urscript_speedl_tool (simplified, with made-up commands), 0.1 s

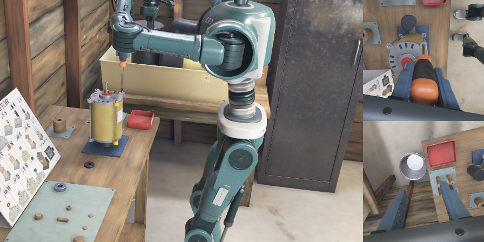R -92 536 1938, 1 100 1, -10 1 -99, 50. L -178 550 1689, -1 100 0, 93 1 -37, 29. Base. Camera 921, 3 43 90, 100 -7 0

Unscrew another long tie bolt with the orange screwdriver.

right: speedl(in_tool([0.000, 0.000, 0.000, 0.00, 0.00, 0.00]), a=5)
right: rq_move(139)
left: speedl(in_tool([-0.001, -0.001, -0.024, 0.00, 0.02, 1.06]), a=5)
left: rq_move(253)
set_base([0.000, 0.000, 0.00])
